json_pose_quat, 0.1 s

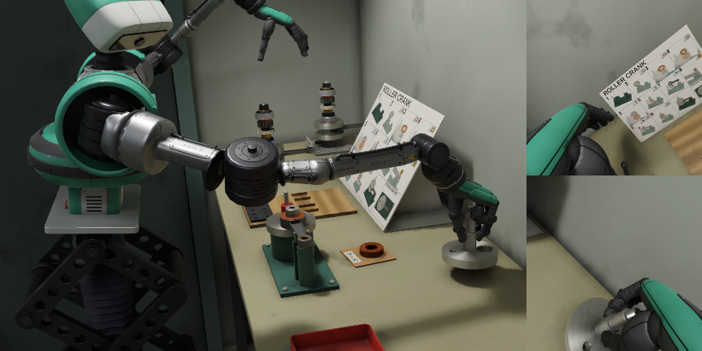R 722 -318 87, -1 0 -100, 98 18 -1, 16, tips 15 30 124, 25 61 125, 6 62 125, -10 43 56, -22 42 51. L 482 293 384, 0 -1 -100, -100 1 0, 96, tips 15 12 123, 21 -106 124, 4 -106 125, -13 -107 122, -28 -104 102. Base. Camera 169 -1478 660, 12 94 -32, 98 -16 -8
{"right": {"position": [0.722, -0.318, 0.087], "rotation": [0.003, -0.639, -0.769, 0.001], "gripper": 0.016, "thumb": [0.015, 0.030, 0.124], "index": [0.025, 0.061, 0.125], "middle": [0.006, 0.062, 0.125], "ring": [-0.010, 0.043, 0.056], "little": [-0.022, 0.042, 0.051]}, "left": {"position": [0.482, 0.293, 0.384], "rotation": [0.002, 0.704, -0.711, 0.004], "gripper": 0.096, "thumb": [0.015, 0.012, 0.123], "index": [0.021, -0.106, 0.124], "middle": [0.004, -0.106, 0.125], "ring": [-0.013, -0.107, 0.122], "little": [-0.028, -0.104, 0.102]}, "base": [0.000, 0.000, 0.000]}

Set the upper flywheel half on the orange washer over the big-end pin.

{"right": {"position": [0.721, -0.318, 0.093], "gripper": 0.001, "thumb": [0.018, 0.059, 0.112], "index": [0.021, 0.046, 0.119], "middle": [0.005, 0.047, 0.118], "ring": [-0.011, 0.043, 0.056]}, "left": {"position": [0.480, 0.294, 0.384], "rotation": [0.001, 0.704, -0.711, 0.005]}}
